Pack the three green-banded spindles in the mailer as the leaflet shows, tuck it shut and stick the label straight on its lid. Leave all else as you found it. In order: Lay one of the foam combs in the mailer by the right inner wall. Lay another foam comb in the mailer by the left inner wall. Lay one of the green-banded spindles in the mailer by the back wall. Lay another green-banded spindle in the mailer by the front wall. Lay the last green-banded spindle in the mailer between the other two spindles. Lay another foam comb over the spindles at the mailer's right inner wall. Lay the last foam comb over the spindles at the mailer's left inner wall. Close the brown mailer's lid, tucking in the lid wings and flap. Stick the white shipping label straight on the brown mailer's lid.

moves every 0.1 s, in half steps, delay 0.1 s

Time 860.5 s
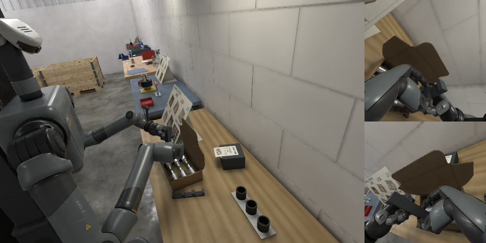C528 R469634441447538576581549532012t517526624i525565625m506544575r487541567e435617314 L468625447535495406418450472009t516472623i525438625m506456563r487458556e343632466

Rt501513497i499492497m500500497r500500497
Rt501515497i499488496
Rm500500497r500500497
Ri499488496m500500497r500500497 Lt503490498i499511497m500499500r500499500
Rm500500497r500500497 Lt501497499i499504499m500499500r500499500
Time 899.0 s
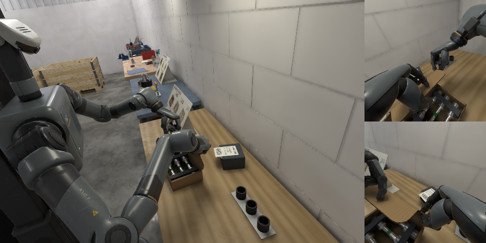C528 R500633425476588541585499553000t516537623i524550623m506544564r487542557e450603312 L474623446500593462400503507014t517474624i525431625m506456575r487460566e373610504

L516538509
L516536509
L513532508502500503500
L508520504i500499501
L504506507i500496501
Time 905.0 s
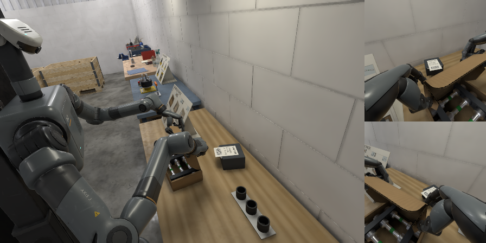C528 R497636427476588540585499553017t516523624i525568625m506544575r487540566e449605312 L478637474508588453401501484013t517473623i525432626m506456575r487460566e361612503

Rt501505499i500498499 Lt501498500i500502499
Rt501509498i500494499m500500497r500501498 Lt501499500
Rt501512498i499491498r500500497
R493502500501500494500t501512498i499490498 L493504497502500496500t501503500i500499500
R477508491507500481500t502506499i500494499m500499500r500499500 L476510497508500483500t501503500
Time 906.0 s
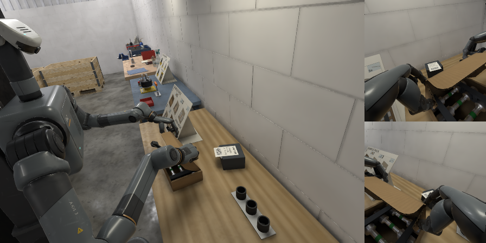C528 R489641423494588547582478552015t515525623i526569625m506544575r487540566e436611306 L469642472526588461404522485018t517477623i526429625m506456575r487460566e345616498

R478526496506500487500t502497500i500500499 L480528492504500488500
R484518491505500489500t502498500i500499500 L483520492504504492500
R503502472 L487510494506514501500
R509484456498502494500i500501500 L491500497507522510500i500500501
R482462452488504482500t501505499i500498499m500500499 L492494498509526513500t500496499i499505499m500500499
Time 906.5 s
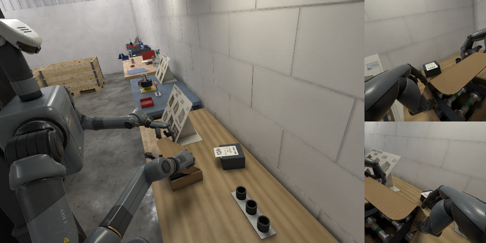C528 R487644418502587549580469551018t517521624i526569625m506544575r487540567e425614302 L465646470529588464404529493020t517478623i526427625m506456575r487460566e338615496

R449450457478506471500t499502500i500500501m500501500e450486468 L488492496509528513500t500493499i499509498m500500497r500499498
R427448470476506463500i500500501m500500501e440500482 L485492496509528513500t499500500i500504499m500500499r500499500
R415460487473506460500m500500501e432520502 L486492497511528512500i500503500m500500501r500500501
R406484515473508460500e432542531 L489498495516528513500
R403504538473508460500e437554554 L494500492523528516500
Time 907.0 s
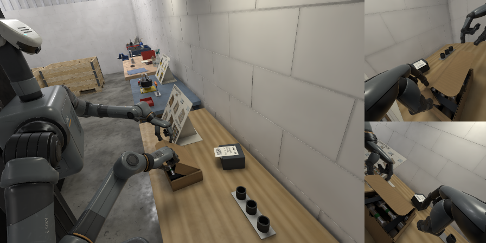C528 R471633409533590530571456555017t517523624i526569625m506544575r487540567e410613296 L461645470509594468404516521018t517477623i526427625m506456574r487460566e345602510

R407518552474508465500e450554565 L496502491526528517500i500504499
R424528556478506471500 L494504492521524513500i500504499
R460542551489502483500 L492506491512514507500
R490550543496500493500 L489508491
R503544529 L489510491i500503499
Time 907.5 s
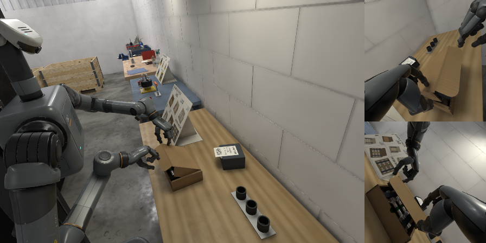C528 R453641422556582512562448559017t517523624i526569625m506544575r487540567e398625312 L459646468494599485409501541018t517478623i526430625m506456575r487460567e355598514

R505528518 L490510492i500503500
R504514509
hold
hold
R504524499 Li500501500
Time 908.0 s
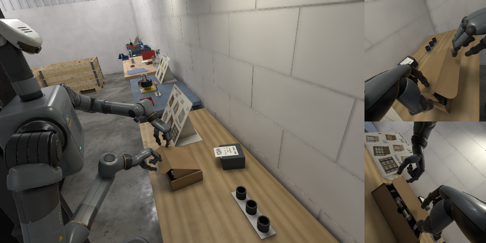C528 R454646425557582512562448560017t517523624i526569625m506544575r487540567e399628316 L457648467494599484409501541018t517478623i526431625m506456575r487460567e353598514

R509546499500498500500
R513542501
R515528504 Li500499500
R519520507i500500499 L500500500
R522518507 Li500498500
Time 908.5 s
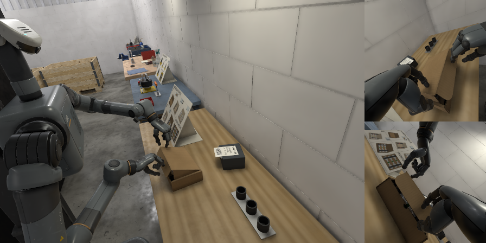C528 R457655426557581513561448560016t517523624i525567625m506544575r487540567e401628316 L457648467494599484409501541018t517478623i525431625m506456575r487460567e353598514

R521516506e517504508 L500504500
R519516504i500505501 L500506500
R513520501 L498512497
R507522500i501508502 L495518496
R503520498i501508502 L494520499
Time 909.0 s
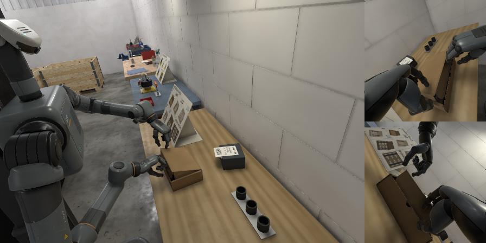C528 R460658427557581513560448560014t517523624i525565623m506544575r487540567e404628317 L456649466494599484409501541018t517478623i526430625m506456575r487460567e353599514

R501518497i501509503 L496516498
R492512496i501509502 L499510498
R481504493 L500506500
R463496488 L500506500
R451492485i500501500 L498506501
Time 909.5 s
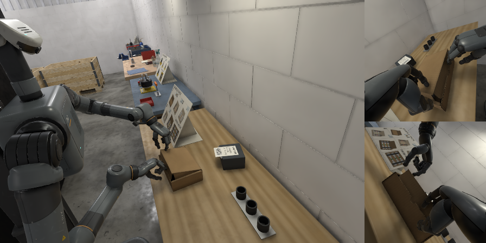C528 R456661426557581513561448560019t517523624i526573626m506544575r487540567e402628316 L455652466494599484409501541018t517478623i526430625m506456575r487460567e352600513

R465494487i500496499
hold
Ri500496499
R501500502i500498500
hold
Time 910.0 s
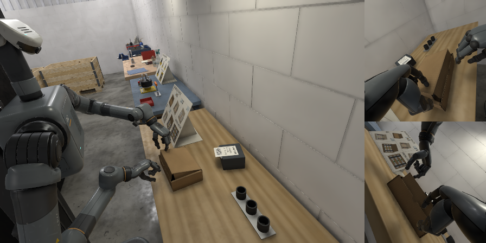C528 R451661424557581513561448560017t517523624i526570625m506544575r487540567e398626313 L455653466494599484409501541018t517478623i526430625m506456575r487460567e351600513

hold
hold
hold
L499506498
L498510497
L498512494
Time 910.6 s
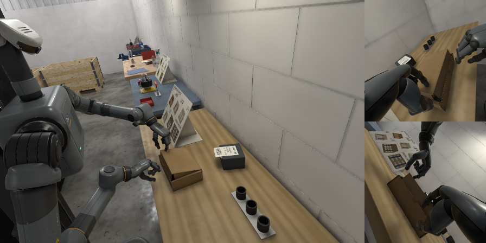C528 R450660424556582513561448560017t517523624i526569625m506544575r487540567e398627314 L455653466494599484409501541018t517478623i526430625m506456575r487460567e351600513

L498512494
L498512494
L498512494
L497512495
L496514498
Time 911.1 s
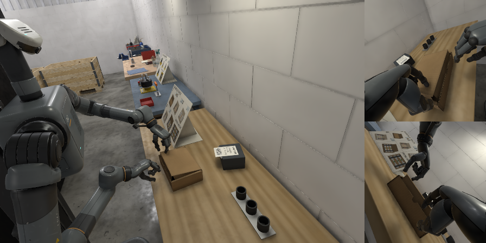C528 R450660424556582513561448560017t517523624i526569625m506544575r487540567e398627314 L455656465494599484409501541018t517478623i526431625m506456575r487460567e351601512

L496516498i500498501
L496516498
L496516498
L497518499
L497522499
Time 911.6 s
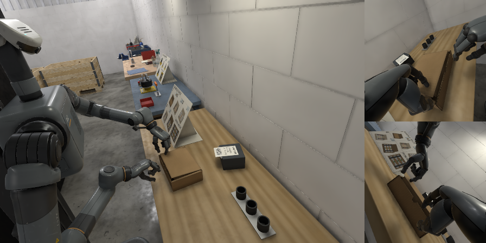C528 R450660424557581513561448560017t517523624i526569625m506544575r487540567e398626314 L454658464495599484409502540018t517478623i526431625m506456575r487460567e351602511

L496522498
L497524499i500496500
L497524499
L496528501i500495501
L496528501
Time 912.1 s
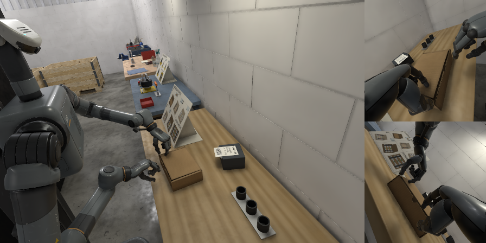C528 R450660424557581513561448560017t517523624i526569625m506544575r487540567e398626314 L454661464496599484409503541017t517478623i525432624m506456575r487460567e351603510

L497528502i500494502
L503502501500500500500
Li501493502
Li500496501
Li500499500
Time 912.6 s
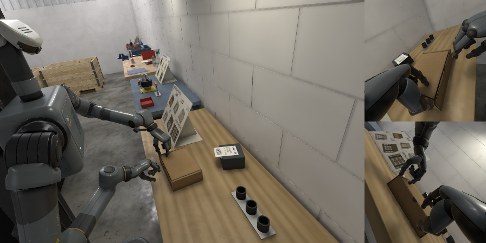C528 R451661424556582513561448560017t517523624i526569625m506544575r487540567e398627314 L455661464496599483409503541019t517478623i526428626m506456575r487460567e350603510

Li500500499
hold
L501500502t500499500i500504499
R501488490 L501484502t500496500i500504500
R502472477 L503460501i500504500
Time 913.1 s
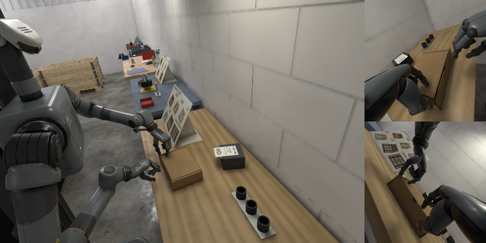C528 R450660423556582513561448560017t517523624i526569625m506544575r487540567e398627314 L455660464496599484409503541018t517478623i526430625m506456575r487460567e351603510

R502470474 L518442505t500496500i500504500
R503476479 L537432512t500499500i500502500
R502486489 L544438516t500491498i499509498m500500498r500500498
L543448517t500499500i500501500m500501500r500499500
L532462512t501495499i500505499m500500499r500500499
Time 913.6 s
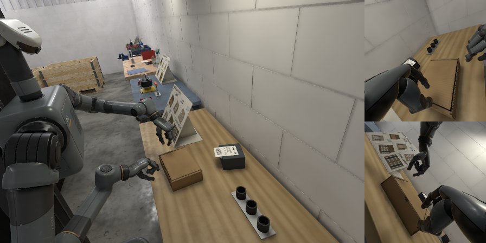C528 R451654419556582513561448560017t517523624i526569625m506544575r487540567e398623308 L462645467496599484409503541007t517470623i525437624m506456574r487460566e356599514

L522472507t500504501i500497501m500500501r500500501
L512484504t500502501
hold
hold
hold
B500500497
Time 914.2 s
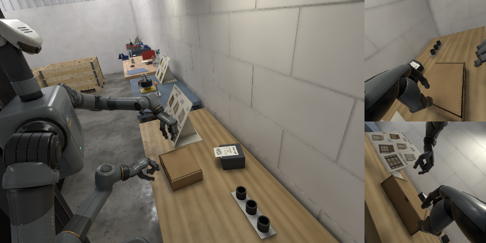C528 R451654419556582513561448560017t517523624i526569625m506544575r487540567e397623308 L467639469496599484409503541010t517472624i525435625m506456575r487460567e362597515

B500500486
B500500468
R501500497 L501500497 B500500451
R502500496 B500500441
L502500496 B500500437
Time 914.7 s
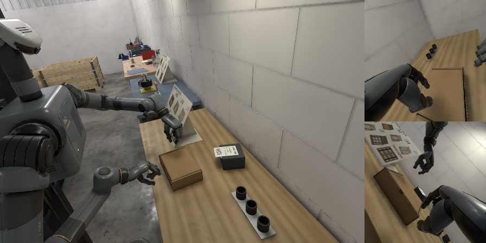C528 R453654409558582507567448553017t517523624i526569625m506544575r487540567e390623306 L474639457494599484414503550010t517472624i525435625m506456575r487460567e372597514

L501500497 B500500440
B499500448
B499500462
R498500501 B500500479
L499500503
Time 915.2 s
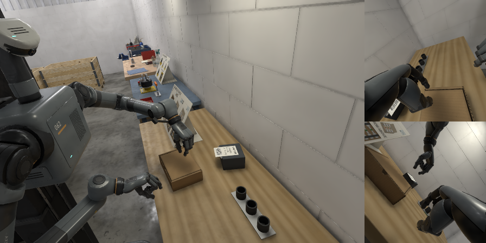C528 R455654391558582496576448539017t517523624i526569625m506544575r487540567e372623302 L485640434491599486425503566010t517472624i525435625m506456575r487460567e397597510

L501500504
hold
L498500501
R500500500
hold
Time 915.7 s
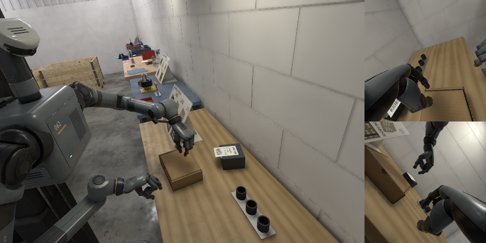C528 R455654391558582495576448539017t517523624i526569625m506544575r487540567e371623302 L485640435491599486425503566010t517472624i525435625m506456575r487460567e398597510

hold
L496500522495490496500
L492500546489480491500
L490502564486470486500
L493504572482462483500
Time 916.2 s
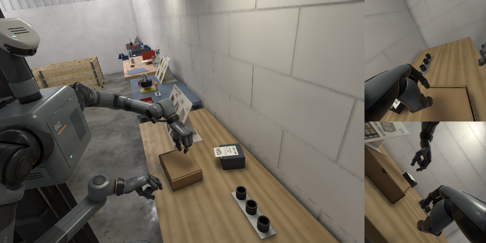C528 R455654391558582495576448539017t517523624i526569625m506544575r487540567e371623302 L484640441498598480419510557010t517472624i525435625m506456575r487460567e392597512

L501504569479460483500
L508504562481460482500
L516506552481460482500
L522508543481460482500
L529506533481458482500
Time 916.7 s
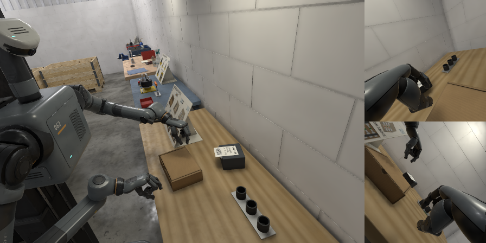C528 R455654391558582495576448539017t517523624i526569625m506544575r487540567e371623302 L486640457524591466407532520010t517472624i525435625m506456575r487460567e369601511

L536506524479458480500
L542508513479458480500
L551508504481458482500
L560508493481458482500
L564508484481460482500e540564334
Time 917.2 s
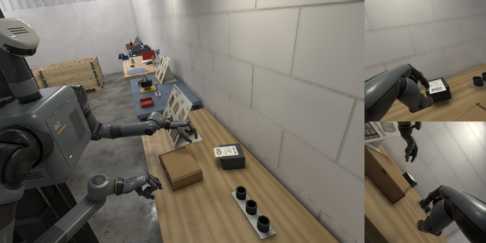C528 R455654391558582495576448539017t517523624i526569625m506544575r487540567e371624302 L497641463551578464414547481010t517472624i525435625m506456575r487460567e363626484

L561508476483464485500e546538356
L554506473487470487500e546518382
L542502479491480489500
L528500484494486494500
L515500490496492498500
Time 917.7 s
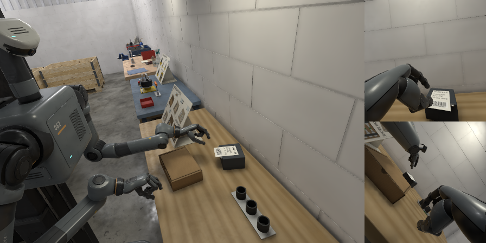C528 R455654391558582495576448539017t517523624i526569625m506544575r487540567e371624302 L513642458570565472431552450010t517472624i525435625m506456575r487460567e375635450

hold
hold
hold
Le498500508
Le495502528
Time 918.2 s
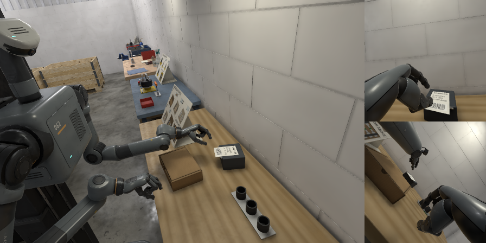C528 R455654391558582495576448539017t517523624i526569625m506544575r487540567e371624302 L515642458572564473433552447010t517472624i525435625m506456575r487460567e377635444

Le494502545
Le495500554
Le496496558
Le498494562
L500498500e501492562
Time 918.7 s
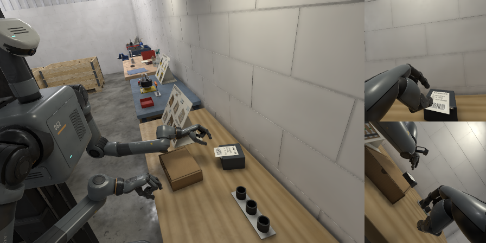C528 R455654391558582495576448539017t517523624i526569625m506544575r487540567e371623302 L515642458571565473433552447010t517472624i525435625m506456575r487460567e376635456

Le503488565
Le506482570
Le510476573
Le514472575
L502508499499500498500e516474559
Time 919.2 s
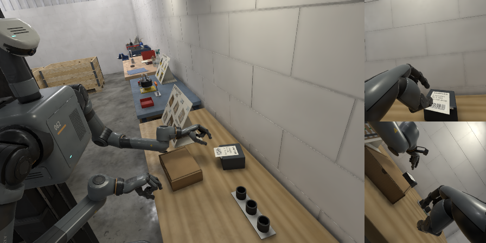C528 R455654391558582495576448539017t517523624i526569625m506544575r487540567e371623302 L515642458571565473433552447010t517472624i525435625m506456575r487460567e377631474

L504536495e507496507
L508562490500498500500e503518457
L511576488e508520451
L518568488500498500500e521512467
L530538494
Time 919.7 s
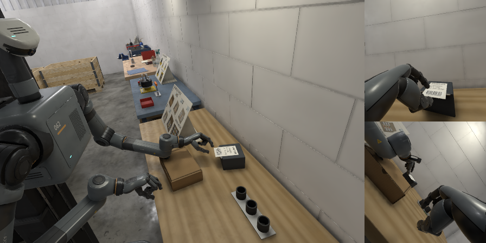C528 R455654391558582495576448539017t517523624i526569625m506544575r487540567e371623302 L517656456572564474434553446010t517472624i525435625m506456575r487460567e379631475

L537518502
L543514507
L542514508
hold
L513512506
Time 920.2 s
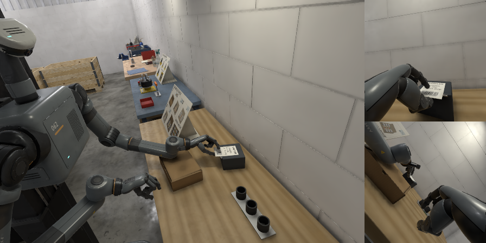C528 R454654391558581496576448539017t517523624i526569625m506544575r487540567e371623302 L524657454573563474435553446012t516474624i525435625m506456575r487460567e388631472

hold
hold
hold
hold
L508514504t500495500i500503500
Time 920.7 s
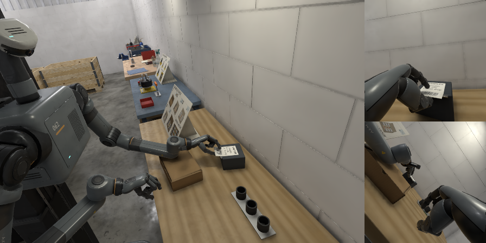C528 R454654391558581495576448539017t517523624i526569625m506544575r487540567e371624302 L525657455573564474435553446010t517472624i525435625m506456575r487460567e389631472

L512518507501500504500t500494500i500504500
L511518509501498504500t500494500i500504500
Lt500495500i500504500
Lt500495500i500504500
Lt500495500i500505500
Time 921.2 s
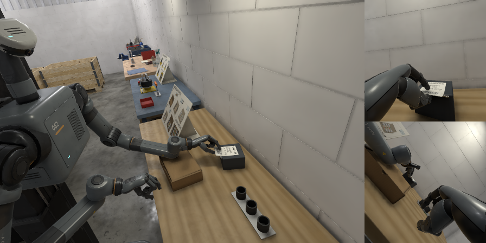C528 R454654391558581495576448539017t517523624i526569625m506544575r487540567e371624302 L526658455573564475435553446001t517465624i525440625m506456575r487460567e391630471

Lt500495500i500505500
Lt500495500i500505500
Lt500496500i500505500
Lt500497499i500503499
Lt500493497i499507497m500500498r500500498
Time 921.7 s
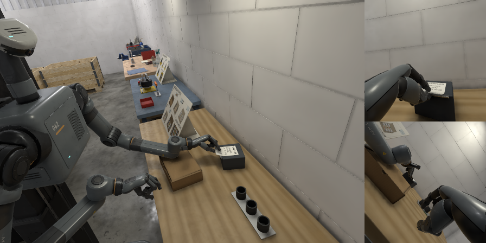C528 R454654391558581495576448539017t517523624i526569625m506544575r487540567e371624302 L526658455573564475435553446000t517460624i524445626m506456575r487460567e391630471

Lt501488495i499511494m500500497r500500497
Lt501488495i499513494
Lt501488496m500500497r500500497
Li499513495m500500497r500500497
Lm500500497r500500497
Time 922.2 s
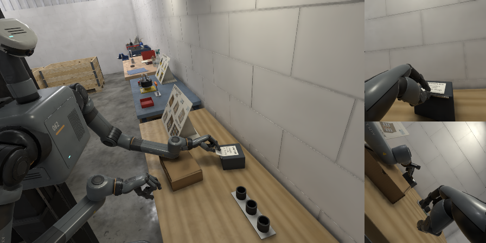C528 R454654391558581495576448539017t517523624i526569625m506544575r487540567e371624302 L527658455573564475435553446000t517457623i524446624m506456571r487460563e391630471

Lm500500497r500500497
Lt502490496m500500497r500500497
Lm500500497
Lm500500497r500499498
Lm500500497r500499498
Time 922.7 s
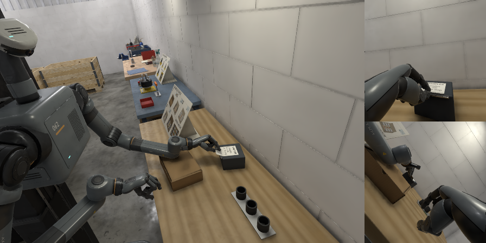C528 R454654391558581495576448539017t517523624i526569625m506544575r487540567e371624302 L527658455573564475435553446000t516457623i524446625m506456566r487460559e391630471

hold
hold
L502498503t502491497m500499499r500498499
L504480502501502504500
L506460501
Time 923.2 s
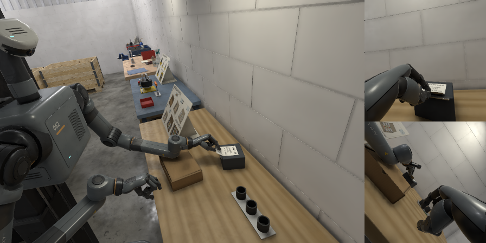C528 R455654391558581495576448539017t517523624i526569625m506544575r487540567e371624302 L527656455572565475434552446000t517457623i524447624m506455564r486458556e391631471

L506438501500500500500t502492497i499510496
L496426501t502495499i500506498e503482541
L487422502t502497499i500504498m500500501r500501501e499478549
L487438502e498482540
L492458498m500501502r500501502
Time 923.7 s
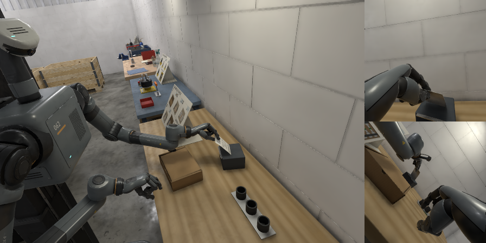C528 R455654391558581495576448539017t517523624i526569625m506544575r487540567e371623302 L526641456571565474433552446000t516458623i524448624m506455563r486457556e390627479

L498478497
hold
hold
hold
hold
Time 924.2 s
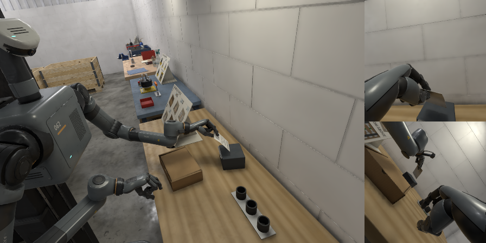C528 R455654391558582495576448539017t517523624i526569625m506544575r487540567e371624302 L525635455571565474433552446000t516458623i524448624m506456565r487458558e390626483

hold
hold
hold
R533500509499494506500t500505500i499495500 L473488496500494500500
R568498522499486513500 L446476491500488500500
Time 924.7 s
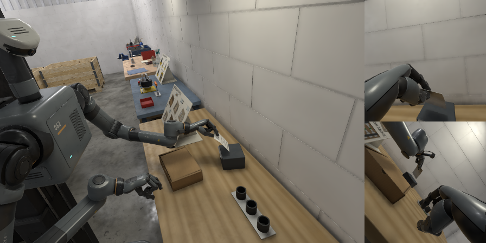C528 R456654392557582496576449540017t517523624i526569625m506544575r487540567e371624302 L525635455572565475434552446000t516458623i524448624m506456565r487458558e390626483

R593494534499478520500t500505500i499495500e593522520 L421470486502482499500t503496499e440514490
R605492542499472527500t500504500i499495500e628514515 L404472482502478499500t503494498i500506498e427514481
R600490549500466532500t500504500i499495500e645498511 L396482478502478499500t503493498i499508497m500499499r500500499e419514472
R583490553499462534500t500504500i499494500 L393492477502476499500t503492497i499509496r500499499e415512466
R561490551498460537500t500505500i499494500 L393504480499476498500t503490497i499510496m500499498e413506464
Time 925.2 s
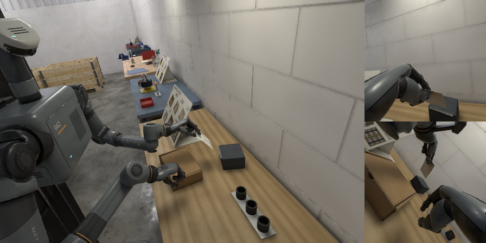C528 R481653404536593506574468559005t517531624i525560625m506544575r487540567e398627307 L500628451575565489445553435000t516458623i524448624m506455565r487458558e373629478

R543488550498460537500t500505500i499494500 L395516479499476498500t503489496i499511495r500499499e415498466
R535490549497462536500t500505500i499494500 L406524481502480499500e425492474
R531492547497462536500t500505500i499494500 L422528485502484499500e439490481
R533494543498466533500t500505500 L446524491500488500500e458492487
R534494537499472527500t500505500 L465518495500492500500e476494492
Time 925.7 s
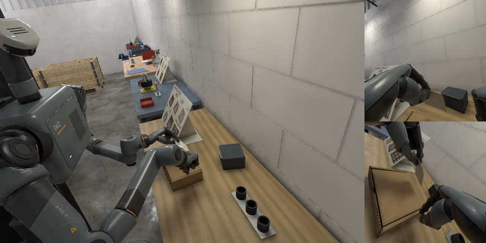C528 R491651418500600509554492584000t517538624i524552625m506544575r487540567e433614313 L475633447577564504459553426000t516457623i524448624m506455563r486457557e352629470

R529494529499480520500t501503499i500497499m500500499 L483510497e488496496
R521496520500486514500t501505498i500496498m500500498r500500499 Lt503494498i499507497e496498498
R510498508t501506498i500495498 Lt503497499i500504498
Rt501512496i499490496m500500497r500500497 L499500498m500501501r500501501
Rt501507498i500496499m500500497r500500497 Li500504499m500501502
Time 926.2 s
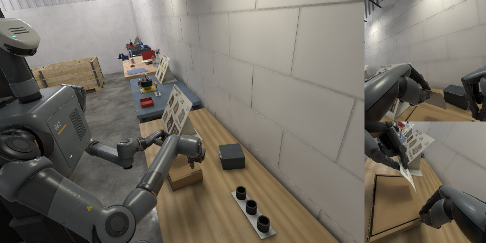C528 R496650424485599507542500591000t516538624i524548624m506544574r487540566e445606322 L472635446577564505461553425000t516457623i524448624m506455563r486457557e348628469

R500500500t502505499i500499500m500500497
Rt502505499m500500499r500501499
Rt502509497i499494497
Rt502510497i499491497m500500498r500501498
Rt502514495i499487494m500500497r500500497
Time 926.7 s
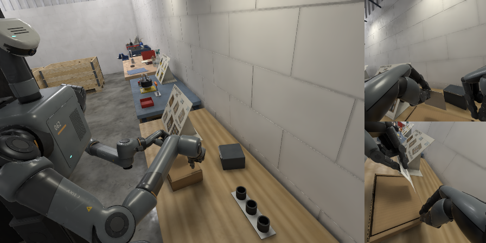C528 R496650424485599508542500591000t516540623i524549625m506544571r487541563e445606322 L472635446577564505461553425000t516458623i524447624m506456565r487458558e348628469

Rm500500497r500500497 L499500498
Rm500500497r500500497
Ri499488495m500500497r500501497
Rm500500497
Rr500501498
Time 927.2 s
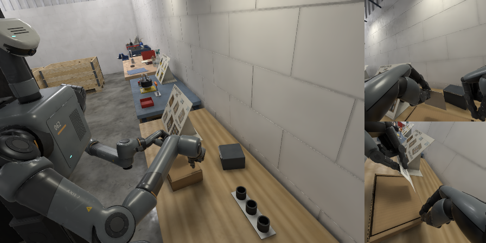C528 R496650424485599508542499591000t514542623i524549624m506544566r487542558e445606322 L472635446577564505461553425000t516458623i524447624m506456565r487458558e348628469

Rt503508498i499492497m500501498r500501499
Rt503506498i499494497m500501500r500500501
Ri499495498m500500502
Rt503503499i500499499m500499504r500499503
Rt503502500i500501501m500499506r500499505
Rt503504499i500500501m500499506r500499505
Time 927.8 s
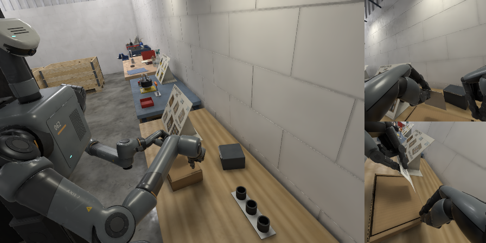C528 R496650424485599508542499591000t514539623i524548624m506544566r487542559e445606322 L472635446577564505461553425000t516458623i524447624m506456565r487458558e348628469

Rt503508498i500496498m500500504r500499504
Rt502512496i499489496m500500499r500500499
Rt502509497i499492497m500500497
Rt502503499i500499500m500500498r500500499
Rt503505499i500498499m500500501r500500501
